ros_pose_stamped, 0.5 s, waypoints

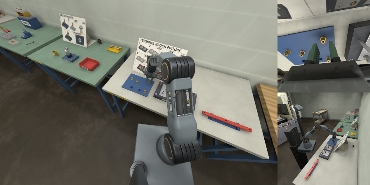R 572 133 65, 0 0 -100, -34 -94 0, 31. Base. Camera 11 174 671, 55 6 -83, 10 -99 0
pose: {position: {x: 0.5717, y: 0.1326, z: 0.0646}, orientation: {x: 0.985, y: -0.171, z: 0.001, w: 0.000}}
gripper: {position: 0.0306}
base: {forward: 0.0000, left: 0.0000, turn_left: 0.000}

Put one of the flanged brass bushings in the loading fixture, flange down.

pose: {position: {x: 0.5743, y: 0.1330, z: 0.0264}, orientation: {x: 0.985, y: -0.171, z: 0.001, w: -0.001}}
